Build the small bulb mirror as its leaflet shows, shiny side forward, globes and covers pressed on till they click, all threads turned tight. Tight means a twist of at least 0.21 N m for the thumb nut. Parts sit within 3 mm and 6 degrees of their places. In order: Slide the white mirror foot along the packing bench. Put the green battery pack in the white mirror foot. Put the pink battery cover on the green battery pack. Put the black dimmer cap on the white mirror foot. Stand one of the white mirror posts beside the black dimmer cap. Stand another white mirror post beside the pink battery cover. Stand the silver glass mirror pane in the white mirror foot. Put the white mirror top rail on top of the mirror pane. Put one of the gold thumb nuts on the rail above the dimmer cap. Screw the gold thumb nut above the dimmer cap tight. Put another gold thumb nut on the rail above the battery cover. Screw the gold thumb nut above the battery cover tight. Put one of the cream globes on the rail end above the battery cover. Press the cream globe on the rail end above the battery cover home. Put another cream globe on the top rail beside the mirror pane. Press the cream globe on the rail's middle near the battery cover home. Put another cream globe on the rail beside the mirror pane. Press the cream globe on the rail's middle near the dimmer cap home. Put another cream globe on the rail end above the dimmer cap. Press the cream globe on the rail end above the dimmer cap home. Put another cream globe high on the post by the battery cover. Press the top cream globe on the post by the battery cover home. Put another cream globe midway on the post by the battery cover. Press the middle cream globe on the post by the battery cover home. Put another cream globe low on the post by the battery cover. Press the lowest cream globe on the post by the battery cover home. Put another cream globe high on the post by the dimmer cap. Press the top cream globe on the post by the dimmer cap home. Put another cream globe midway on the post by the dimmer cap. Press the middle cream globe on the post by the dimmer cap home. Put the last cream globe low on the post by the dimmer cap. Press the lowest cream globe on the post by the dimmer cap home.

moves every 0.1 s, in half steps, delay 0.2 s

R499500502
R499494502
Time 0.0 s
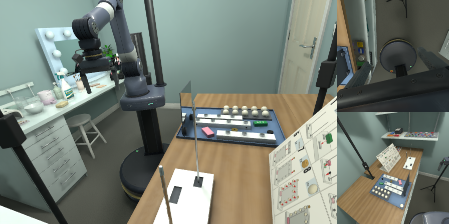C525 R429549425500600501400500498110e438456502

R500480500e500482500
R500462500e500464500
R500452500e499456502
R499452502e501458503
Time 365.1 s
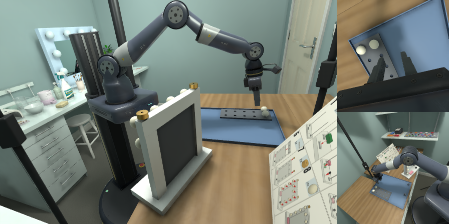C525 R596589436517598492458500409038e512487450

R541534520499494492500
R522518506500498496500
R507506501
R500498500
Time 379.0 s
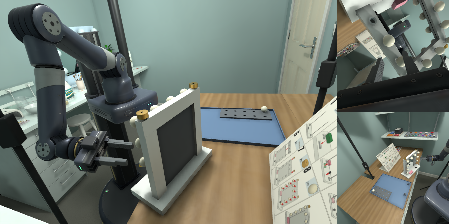C525 R466573349598512487516475596044e414486385

R503494492480468510500
R503496492483470511535
R505496491483470511500
R505496491483470511500
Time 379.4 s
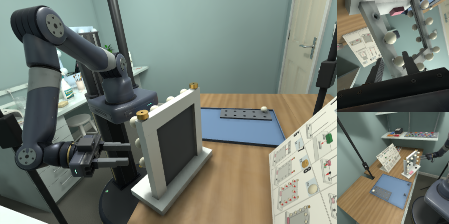C525 R467571347598518509492490599044e417488384

R504496490484470513500
R505498491485468515500
R507500491485468515500
R507502491485470517500
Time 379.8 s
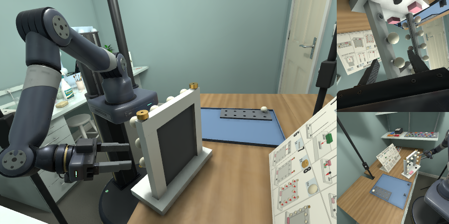C525 R468571345591529529470501595071e421489382

R508502493487470516500
R508504494488468518500
R508506493489470520500
R510508494489470520500
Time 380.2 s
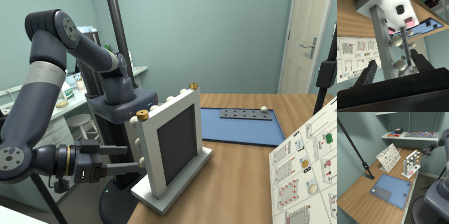C525 R469571342578543545447506585079e427491381

R509510496491470519500
R514516503492474518500
R521526515495484513500
R523524519499492507500
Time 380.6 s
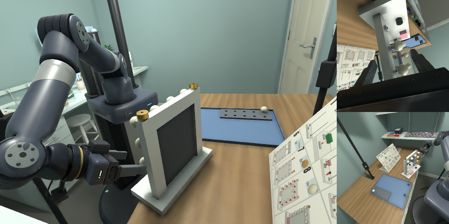C525 R471573341558558557428503570079e434495379

R512512513499496503500
R504504505
hold
hold
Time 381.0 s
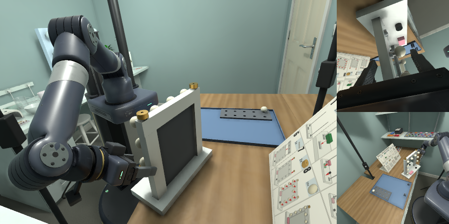C525 R475578343549562561423499563079e439496379

hold
R507508512
R516518524
R520522527497500499500
R516520524
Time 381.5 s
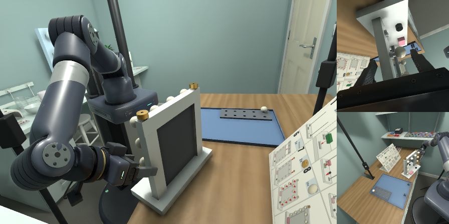C525 R476579344549562561423500563079e440495379

R509512516
R502502506500500500472
hold
hold
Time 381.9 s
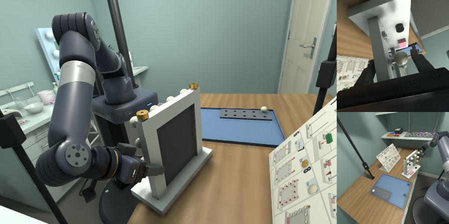C525 R479583349549563560422501563079e442494380

hold
hold
R498500505500500500500
hold
